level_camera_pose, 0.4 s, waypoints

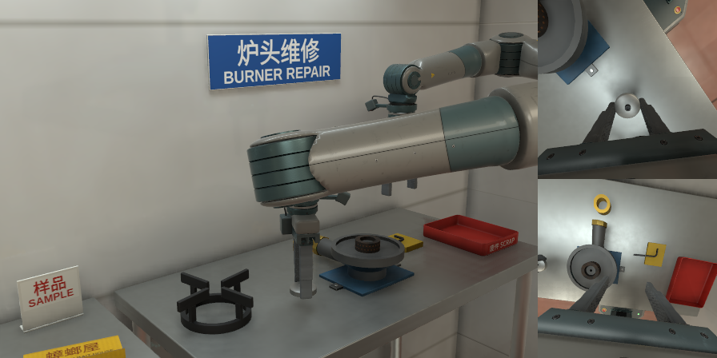R 312 361 1335, 1 100 0, 79 -1 61, 84. L 64 513 1106, 1 100 -1, 12 -1 -99, 55. Base. Camera 559, 0 24 97, 100 2 0
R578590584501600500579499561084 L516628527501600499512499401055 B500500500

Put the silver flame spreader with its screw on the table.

R558603566500600500579500561084 L516635526501600500512500401045
